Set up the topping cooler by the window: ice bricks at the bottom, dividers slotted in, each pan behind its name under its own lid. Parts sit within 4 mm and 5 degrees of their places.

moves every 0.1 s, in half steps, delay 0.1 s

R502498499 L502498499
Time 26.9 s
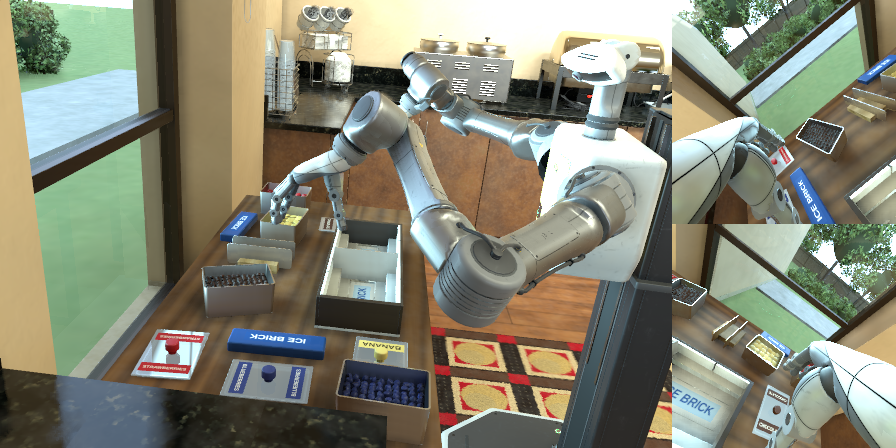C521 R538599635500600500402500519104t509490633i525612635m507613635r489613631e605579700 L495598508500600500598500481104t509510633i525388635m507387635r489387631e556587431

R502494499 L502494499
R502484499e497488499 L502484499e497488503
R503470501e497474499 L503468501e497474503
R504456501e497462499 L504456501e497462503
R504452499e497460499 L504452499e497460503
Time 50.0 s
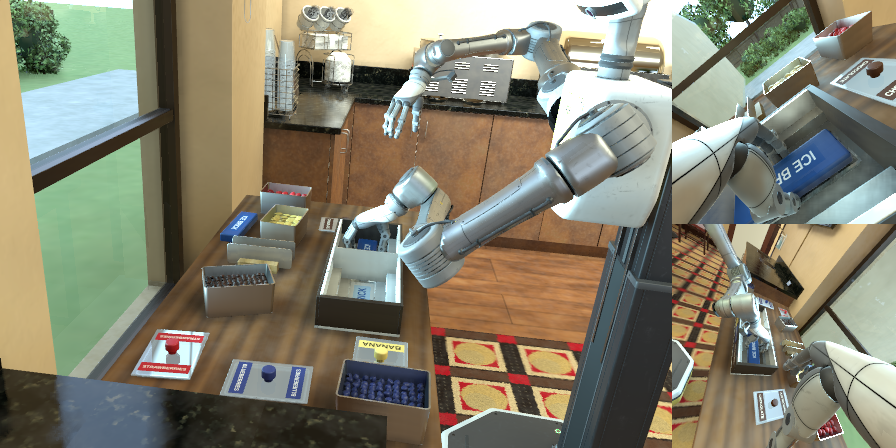C521 R559588674500600500435500424104t509490633i525612635m507613635r489613631e658520705 L531656601499600500599501488047t513482634i525419635m507418635r489419631e555614509

Lt503455485
Lt503455485
Lt503455485
Lt503455485
Lt501476495i499513498m500507498r500504499
Lt500500499i500501500m500501500r500501500
Lt500501500i500499500m500499500r500499500
L501498497
Lt500499500i500499500m500499500r500499500
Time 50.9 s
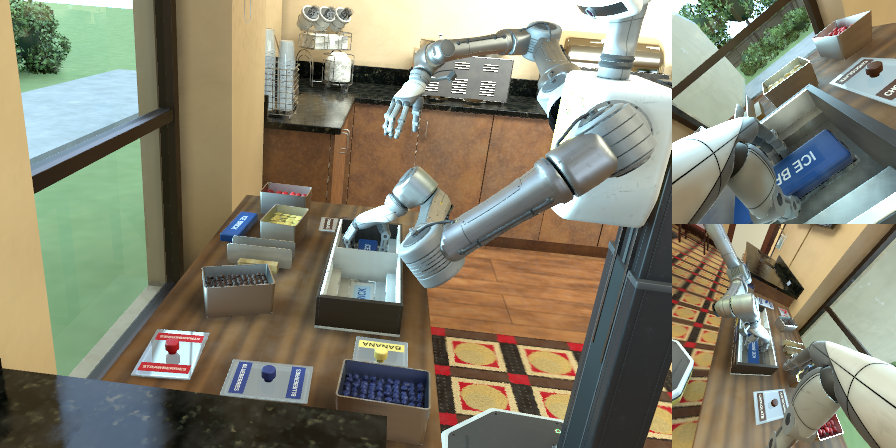C521 R559588674500600500435500424104t509490633i525612635m507613635r489613631e658520705 L531656602500600500599500488051t513485633i525417636m507417635r489418631e555614509

Lt500499500i500499500m500499500r500499500
L501488497t499503500i500495500m500495500r500495500
L501472497t499505500i500494500m500492500r500494500
L501450497t500503500i500496500m500494500r500496500e484480508
L501426497t500499500i500499500m500499500r500499500e474468511
L500410494500502500500i500502500m500503500e458446506
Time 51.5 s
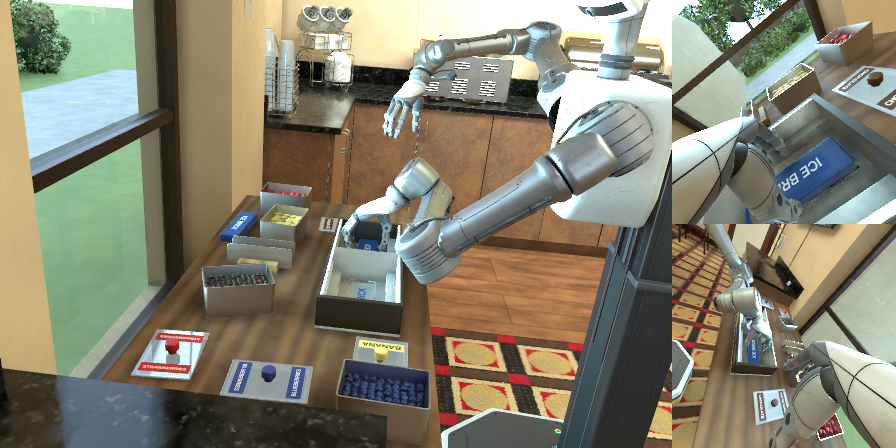C521 R559588674500600500435500424104t509490633i525612635m507613635r489613631e658520705 L531648601499600500599501488062t512489634i525411636m507410635r489411631e554612510

L497406486498504501500t500497500e455440498
L489418461498510501500i500501500e463454470
L480440429499520498500e470468424
L475454407499526498500e478470391
L473458399500528500500e487466380
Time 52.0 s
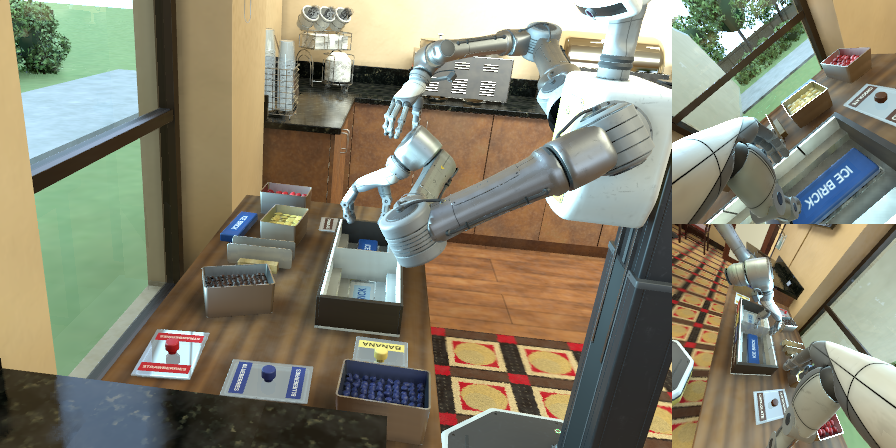C521 R559588674500600500435500424104t509490633i525612635m507613635r489613631e658521705 L528627591499600500597501477057t513486634i525413636m507413635r489412631e544600502

L473460399500528500500e495462377
L473462401499528498500e504460379
L474462403499528498500e514462379
L473462401500526500500e525464384
L473462399500526500500e531456386
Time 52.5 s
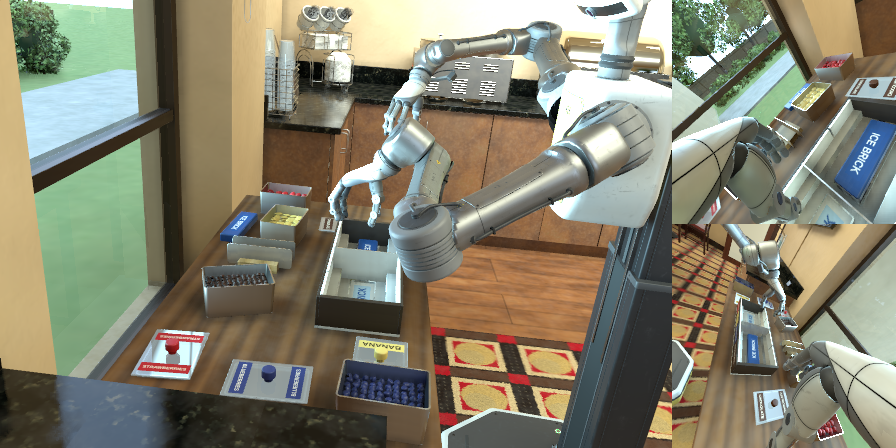C521 R559588674500600500435500424104t509490633i525612635m507613635r489613631e658520705 L520617564499600500588501452057t513486634i525413636m507413635r489412631e544590468

L473460401500528500500
L473462401499528498500
L473462401499526498500
L473460401500526500500
L473460401500526500500
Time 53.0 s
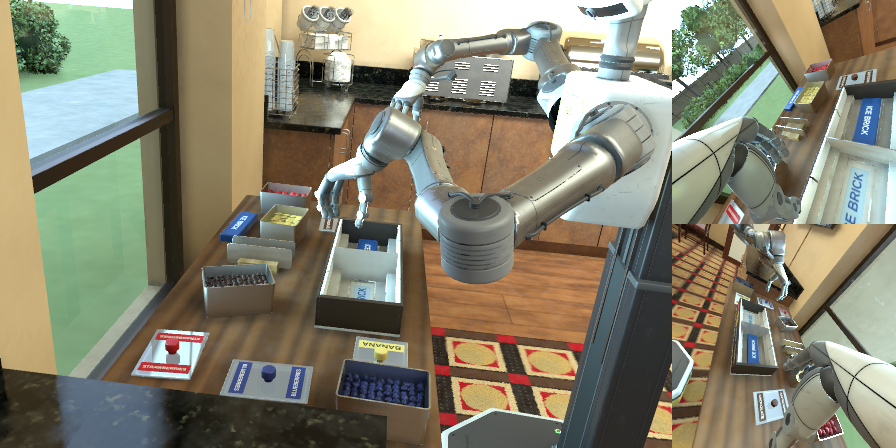C521 R559588674500600500435500424104t509490633i525612635m507613635r489613631e658520705 L513606537500600500572500431057t513486634i525413636m507413635r489412631e555574438

L473462401500528500500
L473464401499528498500
L473462401499526498500
L474460403500526500500
L475462407500528500500
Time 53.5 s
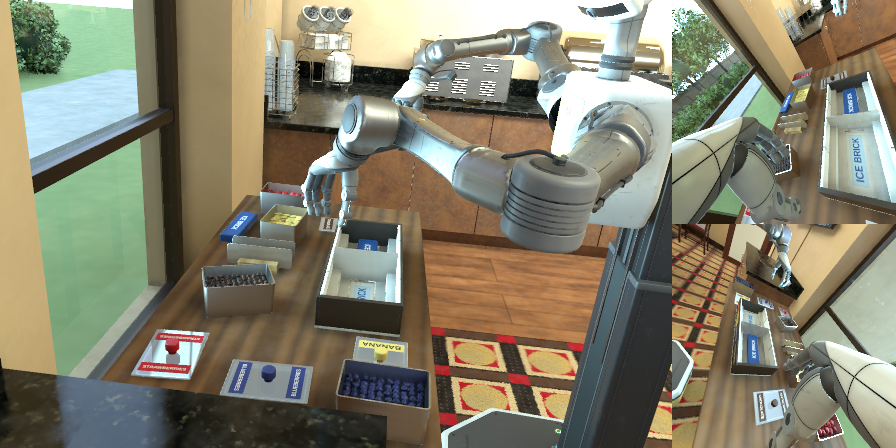C521 R559588673500600500435500424104t509490633i525612635m507613635r489613631e658521705 L505597512500600500554500416057t513486634i525413636m507413635r489412631e570554420

L476464411499526498500
L482472428499520498500
L487480449499514498500
L494488470497510499500
hold
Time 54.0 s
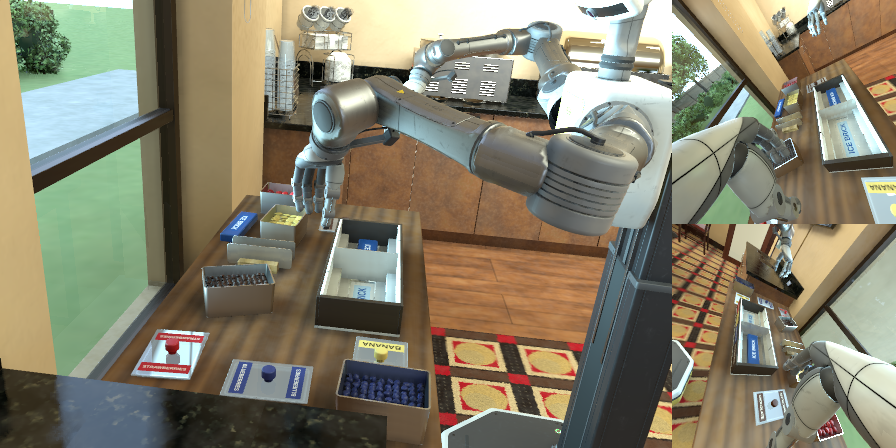C521 R559588673500600500435500424104t509490633i525612635m507613635r489613631e658521705 L499588490500600501534501406057t513486634i525413636m507413635r489412631e576546415

L501498497
L502500499500500500500
hold
hold
hold
hold
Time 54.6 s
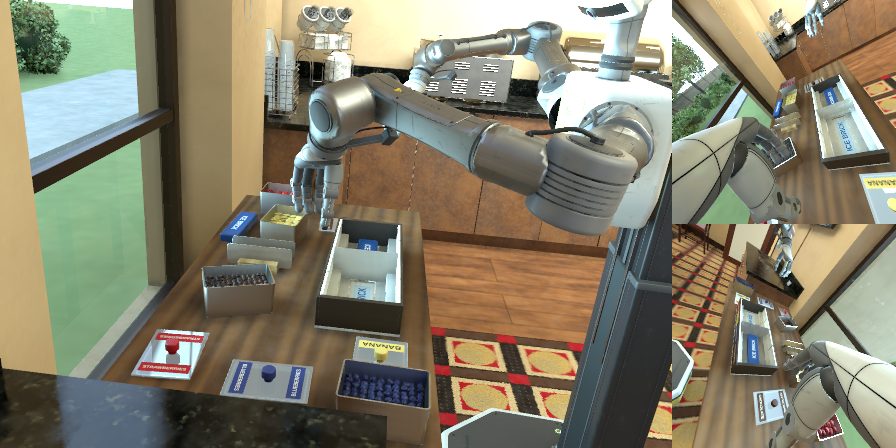C521 R559588673500600500435500424104t509490633i525612635m507613635r489613631e658521705 L499588490500600500533500406057t513486634i525413636m507413635r489412631e576546416

hold
L503498501
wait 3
B500497504
B499488515
B499475530
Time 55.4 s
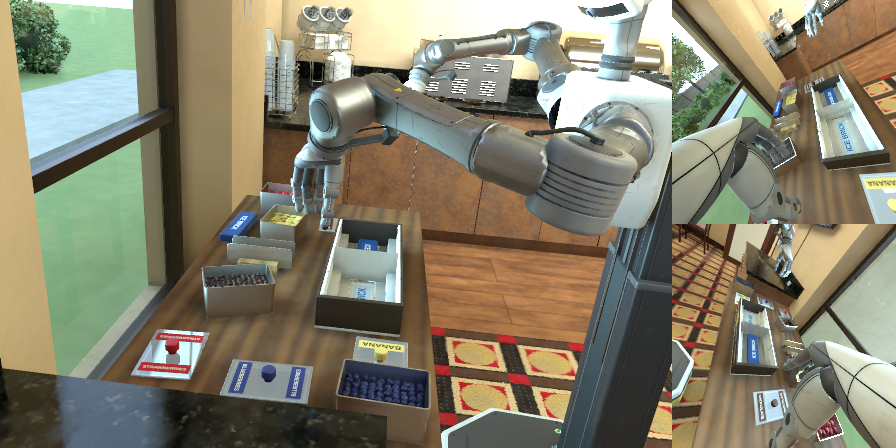C521 R558588673500600500435500424104t509490633i525612635m507613635r489613631e657521706 L499588490500600500533500406057t513486634i525413636m507413635r489412631e577546416

B499462545
L506494511 B500452556
B500446564
R501500502 B500443568
B500443569
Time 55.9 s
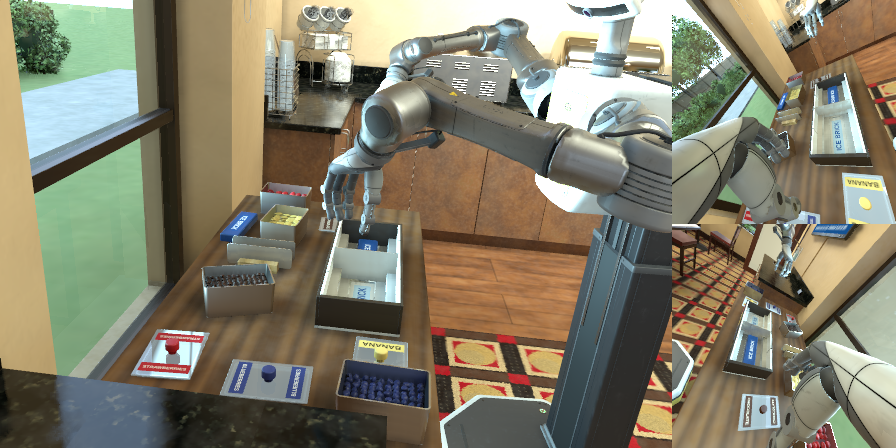C521 R542588675500600500450500414104t509490633i525612635m507613635r489613631e633521724 L517588484500600500550500413057t513486634i525413636m507413635r489412631e605546425

B501446565
B500453557
B500463545
B499475531
B499488515
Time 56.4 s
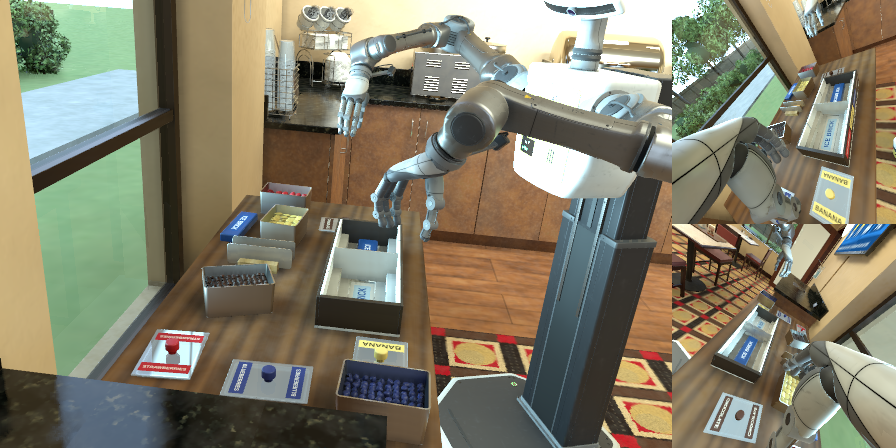C521 R522589673500600500469500405104t509490633i525612635m507613635r489613631e598521741 L538588481500600500567500426057t513486634i525413636m507413635r489412631e639546443

hold
hold
hold
hold
hold
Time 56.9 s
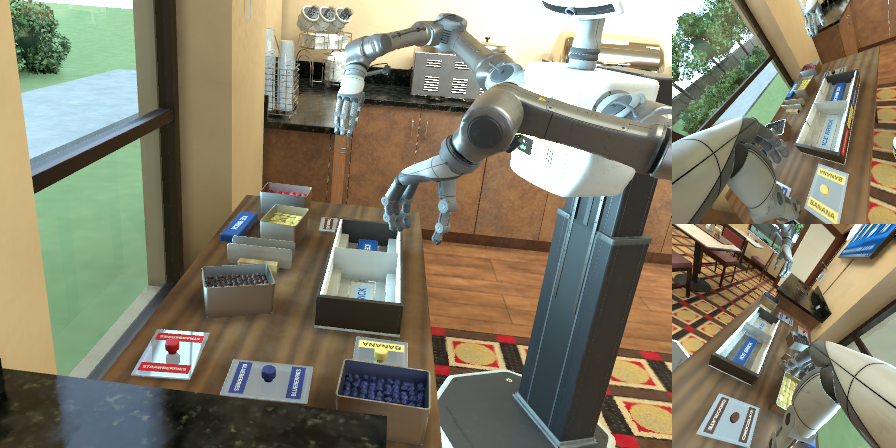C521 R518588671500600500473500404104t509490633i525612635m507613635r489613631e594521742 L542588480500600500570500429057t513486634i525413636m507413635r489412631e643546445

hold
hold
hold
R490506495500508500500t500502501i500498501m500498500r500498500
R474516492500516500500t501506501i500494501m500494500r500494500
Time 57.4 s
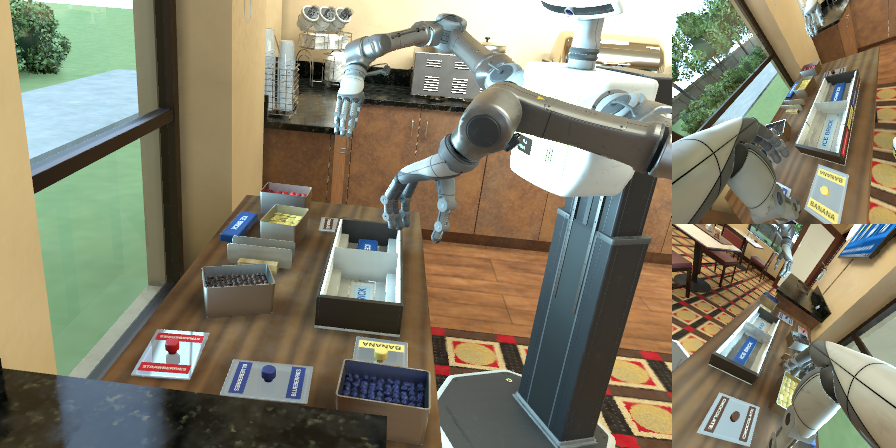C521 R518588672500600500473500404104t509490633i525612635m507613635r489613631e594521743 L542588481500600500570500429057t513486634i525413636m507413635r489412631e643546446

R460528488500524500500t501508500i500491500m500491500r500491500
R448534484501532502500t502510500i500492499m500490500r500490500
R443536481501534502500t502510500m500489500r500490500
R443538481499536503500t501504500m500495500r500495500
R441538480499536503500t501504500i500496500m500496500r500496500
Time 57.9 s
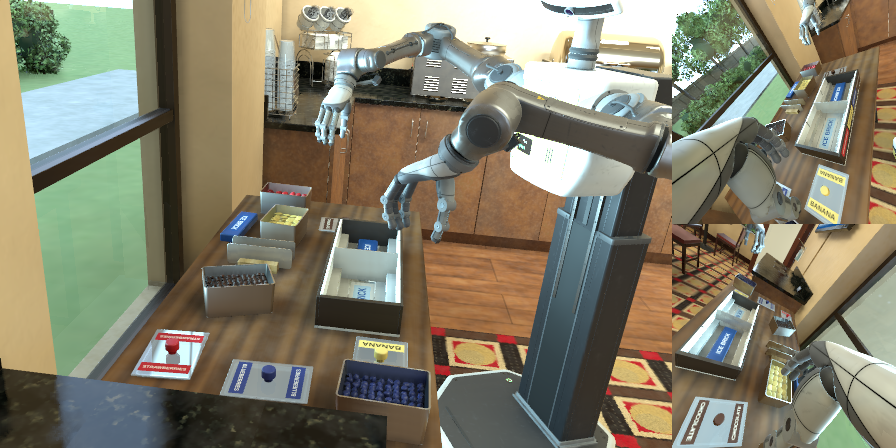C521 R506596668501600500451501413081t511502634i525600635m506600635r489600631e586529742 L542588480500600500570500429057t513486634i525413636m507413635r489412631e643546446

R441538480501536502500t500503500i500497500m500499500
R441538482501536502500t500512500i500493501m500497500
R441540482501536502500t500501500i500499500m500499500
R441538482501536504500t500498500
R442538479501536504500t499495500i500501500
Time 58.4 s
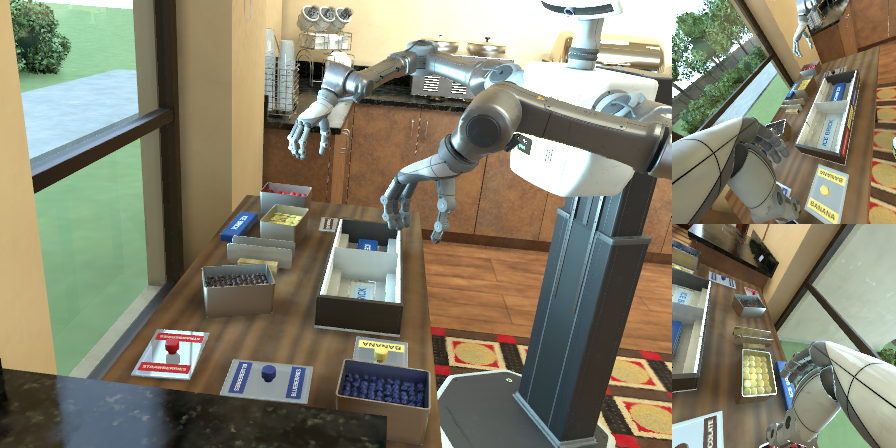C521 R489607663501600500425501434067t512511634i525594636m506596635r489597631e573543737 L542588480500600500570500429057t513486634i525413636m507413635r489412631e643546446

R442538479501536502500
R441540482501536502500
R441540482501536502500
R441540482501536502500e451556449
R441538482501536504500e455550448
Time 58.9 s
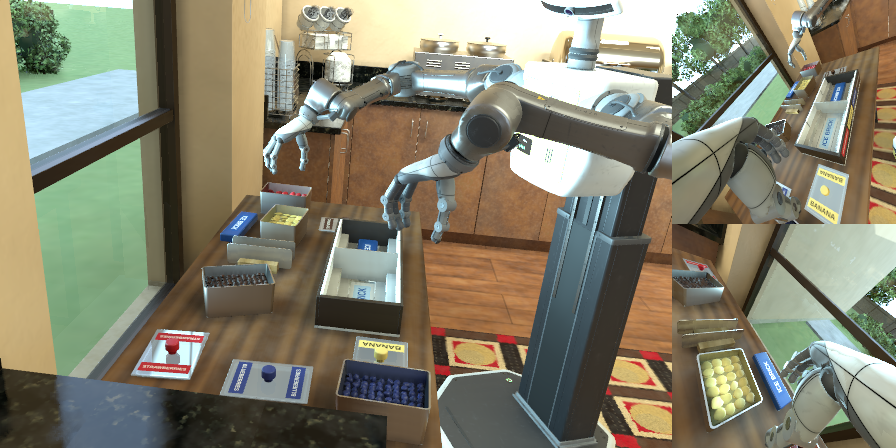C521 R474617658501600500408501460073t511507634i525595636m506596635r489597631e561559728 L542588480500600500570500429057t513486634i525413636m507413635r489412631e643546446

R441536480501536504500
R441538480501536502500
R441540482501536502500
R441538482503536501500
R446534482503534501500
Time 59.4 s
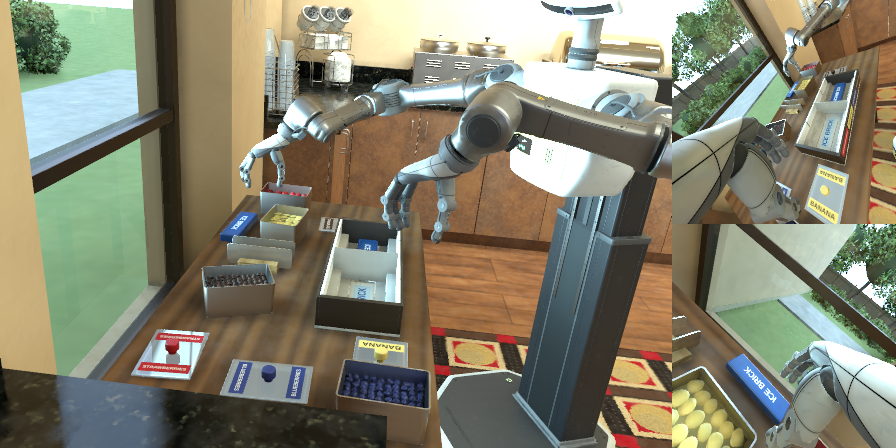C521 R456630652501600499400501496073t511507634i525595636m506596635r489597631e549572712 L542588480500600500570500429057t513486634i525413636m507413635r489412631e643546446

R458526487501526502500
R474518492501518502500
R487508498501510504500
hold
hold
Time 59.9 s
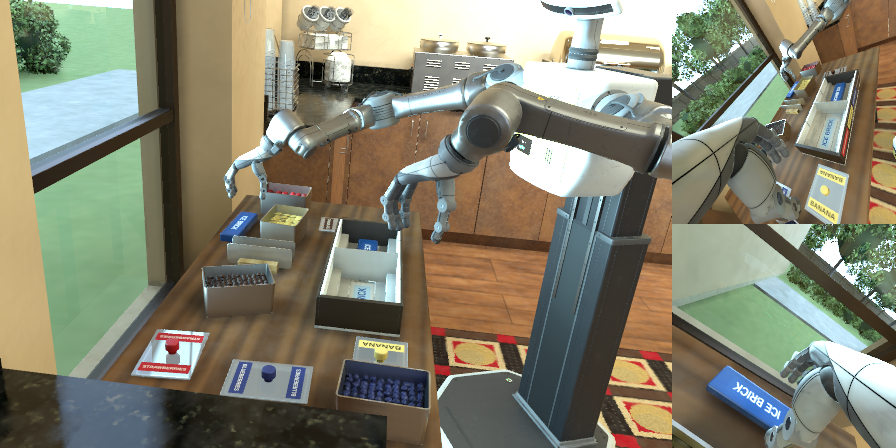C521 R445636648501600500402501518073t511507634i525595636m506596635r489597631e543579698 L542588480500600500570500429057t513486634i525413636m507413635r489412631e644546446

R503498501500500500500
hold
hold
R497514497
R491532492
R487554485
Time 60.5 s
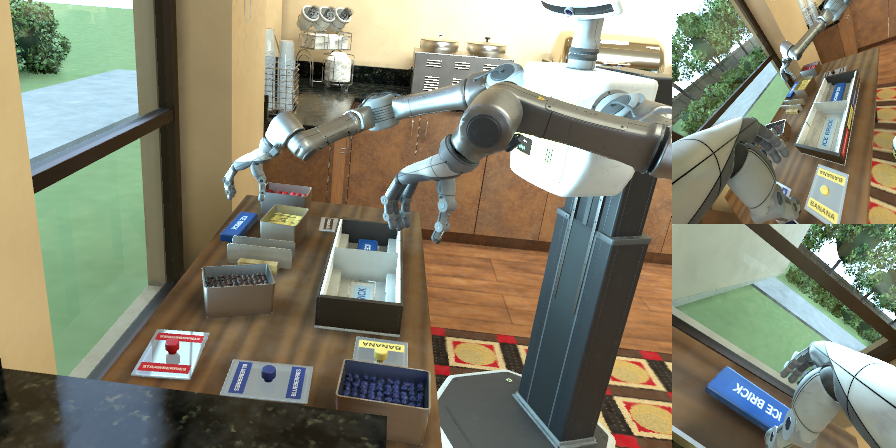C521 R445639648500600500402500518073t511507634i525595636m506596635r489597631e542579697 L542588480500600500570500429057t513486634i525413636m507413635r489412631e644546446

R484566484t500501500m500498500r500498500e490530453
R487566485501498502500t501504500i500497500m500495500r500495500e494528456
R491554492m500495500r500495500
R499542498t501504500i500497500m500495500r500495500
R503530501t501504500i500497500m500495500r500495500
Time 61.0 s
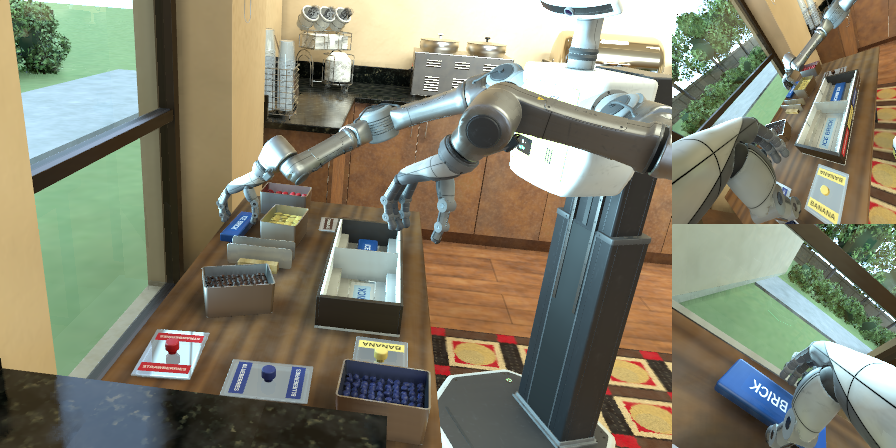C521 R441655644500600500401500517066t512510634i525593636m506591635r489592631e541587688 L542588480500600500570500429057t513486634i525413636m507413635r489412631e643546446

R503514503t501504500i500496500m500495500r500495500
R503502501t501504500m500495500r500495500
Rt501504500i500496500m500495500r500495500
Rt501504500i500496500m500499500r500495500
Rt501504500i500496500m500501500r500495500
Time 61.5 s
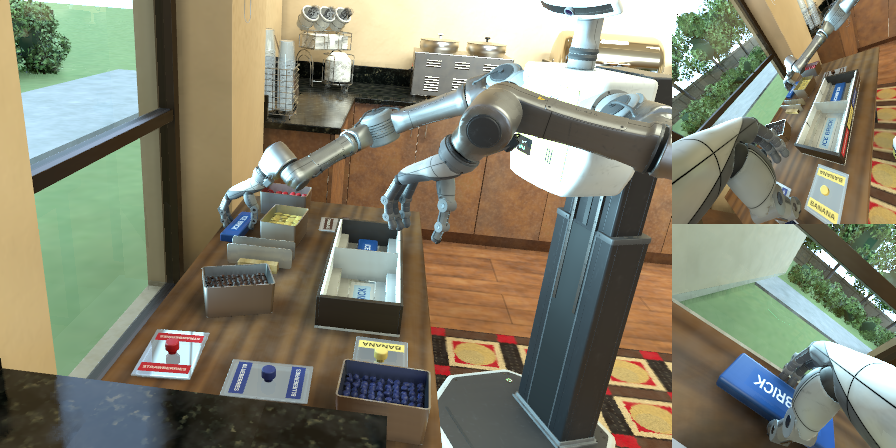C521 R441658644500600500401500517055t513515634i525588636m506585635r489585631e541589686 L542588480500600500570500429057t513486634i525413636m507413635r489412631e644546446

Rt500499500i500495500r499500500
R503496501i500495500r500501500
R503482501i500498500
R501460502t501518498i500492499m500495499r500498500
R501434502t503536492i499483496m500490498r500495499
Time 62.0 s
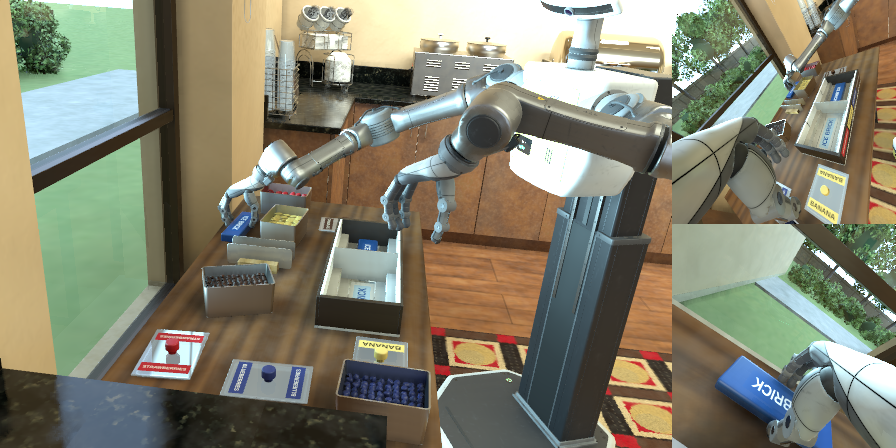C521 R441656644500600500401500517053t513515634i525583636m506585635r489584631e541589687 L542588480500600500570500429057t513486634i525413636m507413635r489412631e644546446

R503418501t505546484i498475493m500485496r500493499
R507410496t503534485i498478493m500485496r500494499e489454516
R515414487t496480507i501508503m500503502r500499501
R537444460t495477510i502507504m500505503r500498501
R558474434t496483508i502504503m500501503r500496501
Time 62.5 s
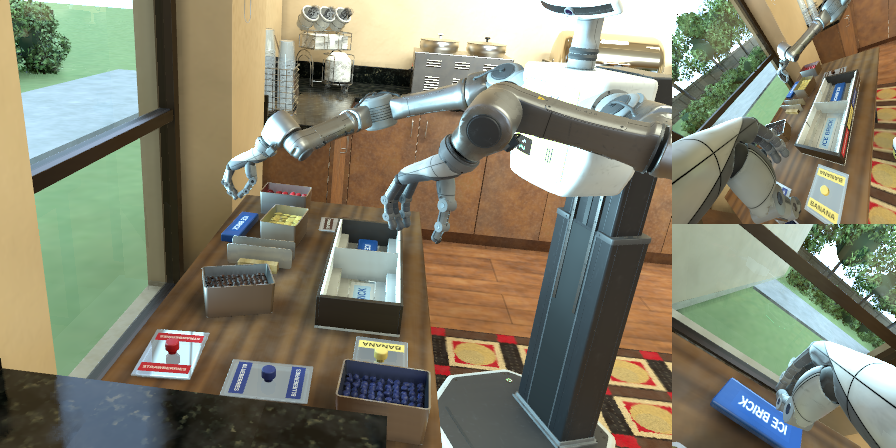C521 R443634642499600500402499517010t518544630i524567633m506573634r489577631e540578693 L542588480500600500570500429057t513486634i525413636m507413635r489412631e644546446

R566490421499498498500t500498502m500497501r500495500
R568492418t500503501i500496500m500496500r500494500e495510479
R570494420499498498500t501504500i500496500m500495500r500494500e494510477
R570494420t501504500i500496500m500495500r500494500e492512469
R569496418t501504500i500495500m500495500r500494500
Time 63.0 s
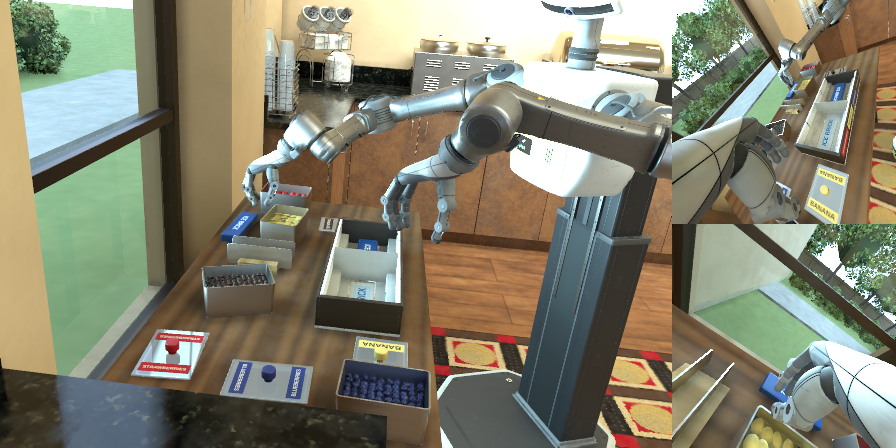C521 R459632622499600500401499516016t516536634i525566635m506570635r489570632e539580690 L542588480500600500570500429057t513486634i525413636m507413635r489412631e643546446

R569494418500498500500i500495500m500495500r500494500
R570494420t500503500i500495500m500495500r500494500
R568494420499498498500t501504500i500495500m500495500r500494500e491516448
R568496420i500495500m500495500r500494500e490510444
R568496420501498497500t501504500m500495500r500495500
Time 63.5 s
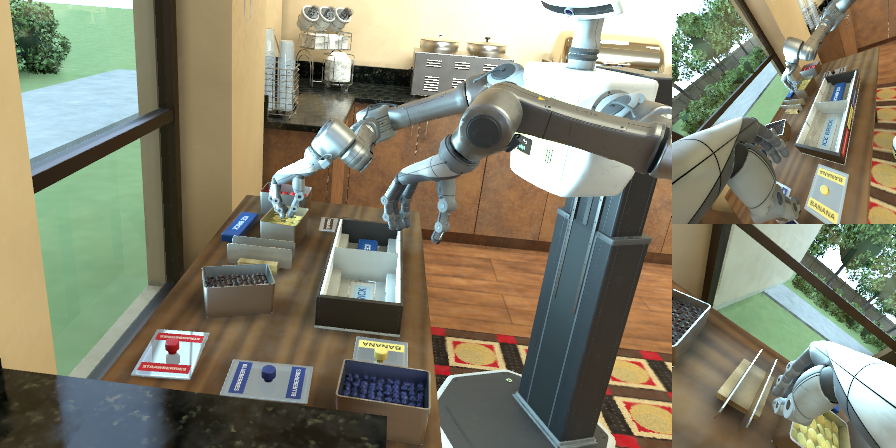C521 R478630600499600500401499515003t517541634i525559635m506562635r489560632e538585679 L542588480500600500570500429057t513486634i525413636m507413635r489412631e643546446

R568496420500496500500i499497500m500495500
R569498422t501509497i498494498m500497499
R569500422t503526488i496484493m500493496e499516429
R567498423t504531484i496481491m500492495e500510424
R567498423499498498500t502521491i497486494m500495498e504510423
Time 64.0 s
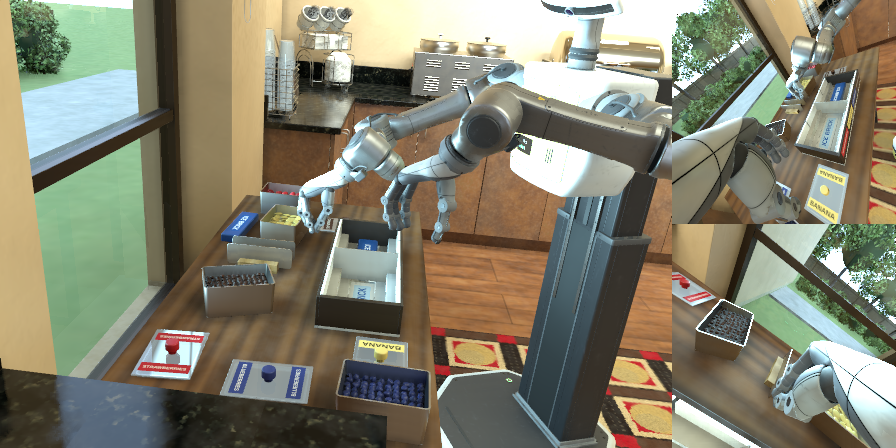C521 R498630575499600500401499513000t518548633i525556636m507554634r489555632e537590662 L542588480500600500570500429057t513486634i525413636m507413635r489412631e643546446

R567498423t502511496i499491497m499499500e507510420
R569500422500498500500t500502499i500496499m499502501
R569500422t500499500i500498499m500502501
R564502426500498500500
R558506434t500500499e513492430
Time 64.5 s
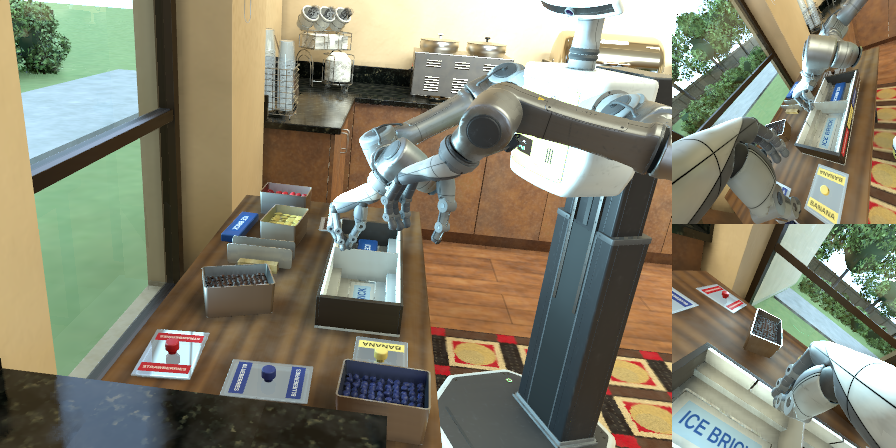C521 R517630553500600500401500512000t518546634i526556636m506556635r489555632e539593640 L542588480500600500570500429057t513486634i525413636m507413635r489412631e643546446

R543506452t500501499e498470450
R528504472e492468471
R515502489e492474484
R506500498e493480492
hold
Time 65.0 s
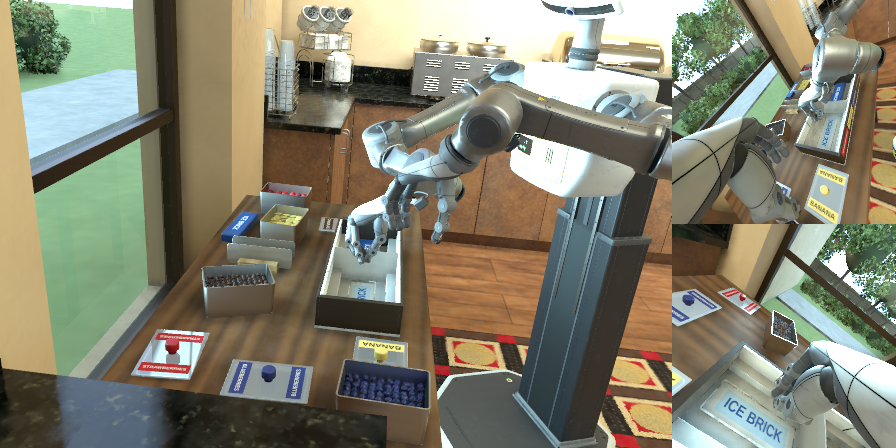C521 R525632543499600500401499511000t518545633i526556636m507556635r489555632e540588628 L542588480500600500570500429057t513486634i525413636m507413635r489412631e643546446

hold
hold
Rt500502500i499498500
R499498504
Ri499497499
hold
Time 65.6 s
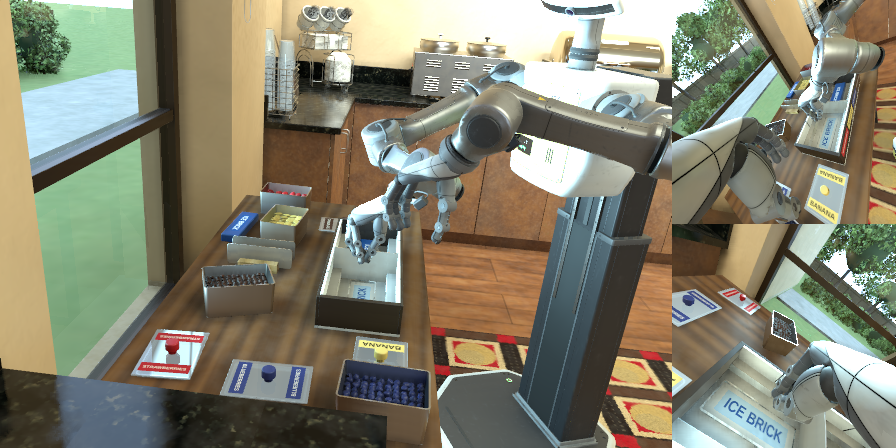C521 R525632543500600500401500511000t518545634i525556636m507556635r489555632e539587628 L542588480500600500570500429057t513486634i525413636m507413635r489412631e643546446

R501498504t501503499
hold
hold
R492498515t500499500i500501500m500504501r500504500
R479498532t497483502i501516502m500517502r500515502
R463498554t494466501i501537502m500528501r500534501
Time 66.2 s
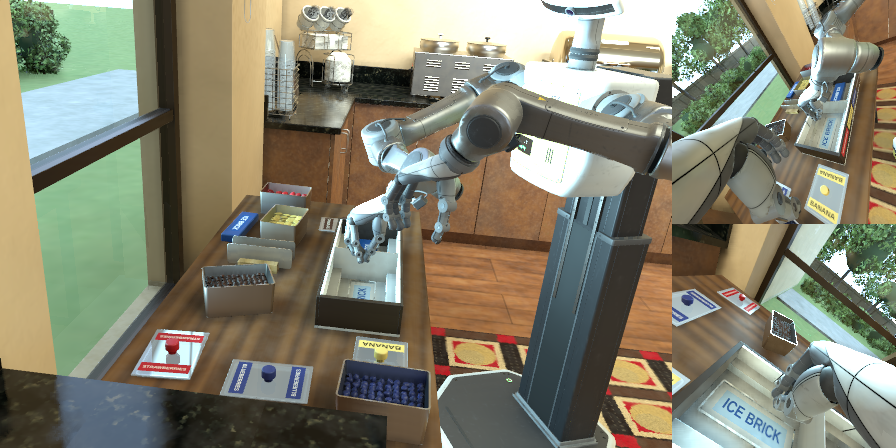C521 R525632543500600500401500511000t518545634i525556636m507556635r489555632e539587630 L542588480500600500570500429057t513486634i525413636m507413635r489412631e643546446

R450498572t494464499i500531500m500529499r500535499e480492568
R444498580500502500500i499523497m500519499r500523498e481488576
R441498583t499490499m500513499r500510498e486488578
R439498584500502500500i499505499e491488579
R440500585e493484578
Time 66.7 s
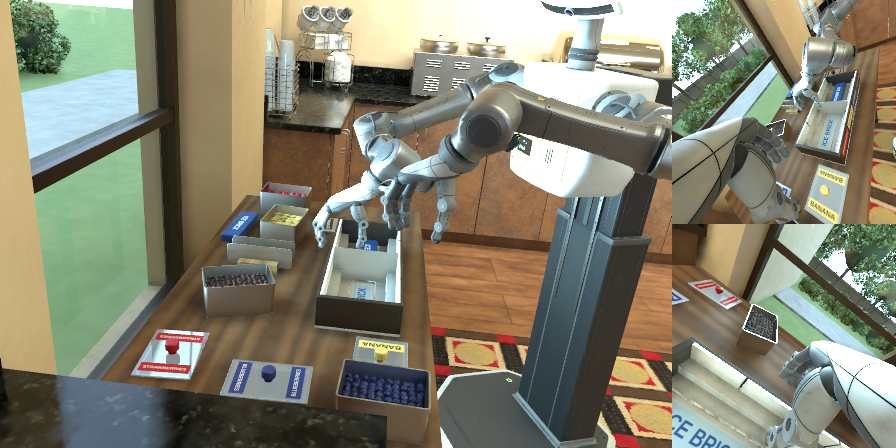C521 R512632560500600500401500512068t512507634i526593636m507590636r489594632e534585649 L542588480500600500570500429057t513486634i525413636m507413635r489412631e643546446

R440498585500502500500
R440498585
R440498585500502500500
R440498585e505482566
R440500585500502500500e506480563
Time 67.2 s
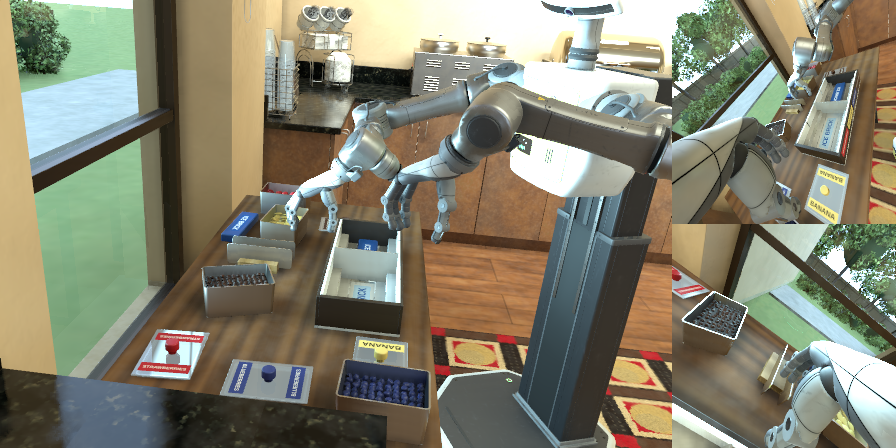C521 R493632586500600500401500513074t511506634i525596636m507596635r489596631e534581671 L542588480500600500570500429057t513486634i525413636m507413635r489412631e643546446

R440502585e509482558
R439504584501502502500e511486553
R440504585e512486549
R442504585498502501500e513488544
R442504585e511486540
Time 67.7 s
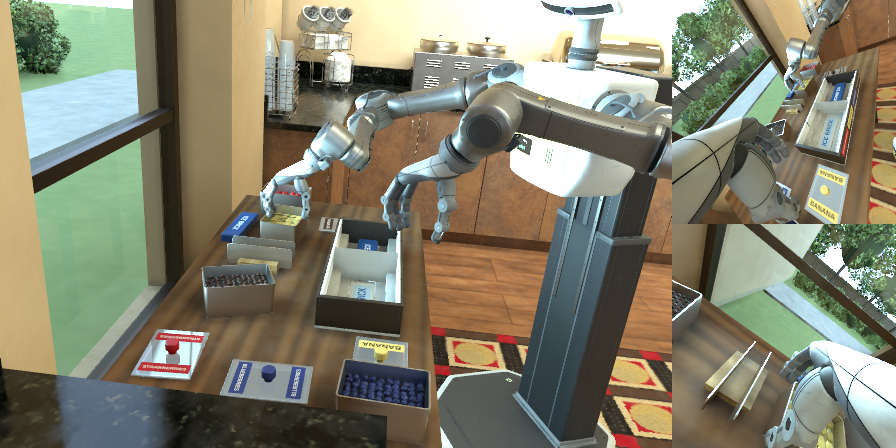C521 R476633609500600501401500514074t511506634i525596636m507596635r489596631e537576688 L542588480500600500570500429057t513486634i525413636m507413635r489412631e644546446

R439506584501502502500
R439506584501502502500
R441504583
R442504585498502501500
R444506580e504490513
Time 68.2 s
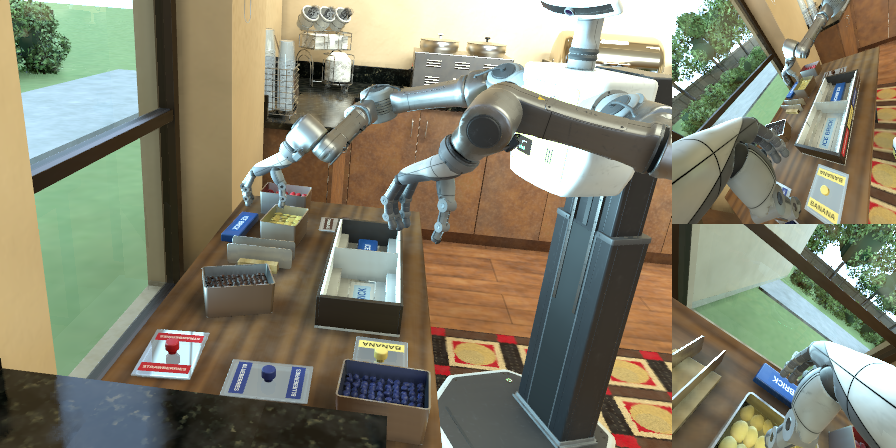C521 R459635631501600500401500516074t511506634i525596636m507596635r489596631e540573697 L542588480500600500570500429057t513486634i525413636m507413635r489412631e643546446

R450504572501502502500
R463500554
R478500535501502502500
R491500518
hold
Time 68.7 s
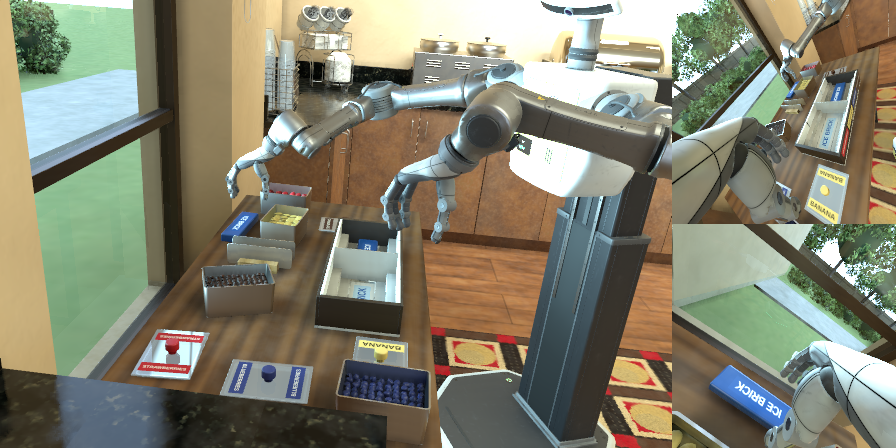C521 R447636648501600500402501517074t511506634i525596636m507596635r489596631e541571700 L542588480500600500570500429057t513486634i525413636m507413635r489412631e644546446

R501498502
hold
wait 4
R504498499
hold
hold
